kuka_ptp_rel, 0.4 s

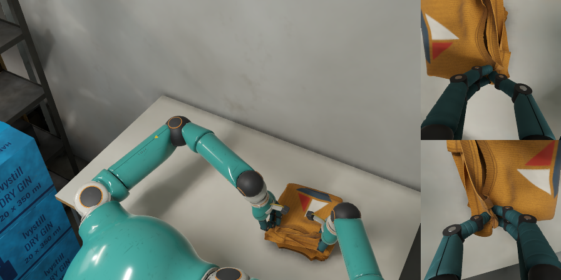R joints 95 108 -61 121 109 -64 28, 467 -314 94, 23 27 -93, 95 13 27, 1, tips 0 -9 142, 12 8 145, -12 11 146. L joints 133 23 -75 99 -96 84 -68, 420 -167 114, 30 -18 -94, -95 -12 -28, 0, tips 0 4 145, 12 -5 147, -12 -9 147. Torso joints 352. Camera -362 -589 1327, 55 46 -70, 60 -80 -5

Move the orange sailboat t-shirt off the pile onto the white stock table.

R: PTP_REL {A1 0.73, A2 -0.76, A3 0.73, A4 -0.04, A5 -1.27, A6 -1.78, A7 1.82}
R: GRIP(28.4)
R: SET_thumb({thumb_x 0.0, thumb_y -27.5, thumb_z 9.3})
R: SET_index({index_x 0.0, index_y 22.3, index_z 6.0})
R: SET_middle({middle_x 0.0, middle_y 22.4, middle_z 6.2})
